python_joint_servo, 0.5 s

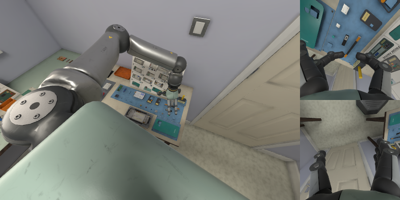R joints -2 133 14 120 -74 41 42, 396 -399 1214, 0 0 -100, 0 100 0, 126, tips 0 -75 145, 23 74 147, 0 74 147, -23 74 147. L joints 89 29 -110 98 -68 -2 17, 499 122 878, -2 -5 -100, 79 61 -5, 26, tips 0 23 129, 23 -102 129, 0 -21 131, -23 -101 130. Torso joints 789. Base. Head 33 58. Camera 112 37 1501, 44 29 -85, 55 -84 0
right.servo_j([-0.032, 2.313, 0.251, 2.094, -1.292, 0.721, 0.740])
right.gripper.move(0.126)
right.move_thumb(0.000, -0.075, 0.145)
right.move_index(0.023, 0.074, 0.147)
right.move_middle(0.000, 0.074, 0.147)
right.move_ring(-0.023, 0.074, 0.147)
left.servo_j([1.550, 0.498, -1.914, 1.716, -1.187, -0.032, 0.290])
left.gripper.move(0.026)
left.move_thumb(0.000, 0.023, 0.129)
left.move_index(0.023, -0.102, 0.129)
left.move_middle(0.000, -0.021, 0.131)
left.move_ring(-0.023, -0.101, 0.130)
torso.move(0.789)
base.move(0.000, 0.000, 0.000)
head.move(0.577, 1.013)

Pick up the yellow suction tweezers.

right.servo_j([-0.031, 2.310, 0.251, 2.097, -1.292, 0.719, 0.742])
left.servo_j([1.596, 0.164, -2.010, 1.193, -1.178, 0.209, -0.322])
left.move_ring(-0.023, -0.103, 0.129)
torso.move(0.791)
